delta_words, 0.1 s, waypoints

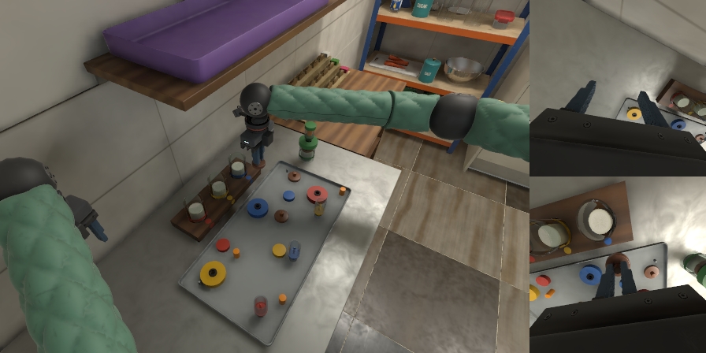R -25 606 649, 0 100 0, 53 0 85, 12. L -370 520 277, -1 100 0, 38 0 93, 75. Base. Camera 725, -1 73 69, 100 1 0

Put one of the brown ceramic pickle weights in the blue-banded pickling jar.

R left 57 up 24 away 24 tipaway 1 close 3 L left 2 down 1 tipaway 0 B500500499
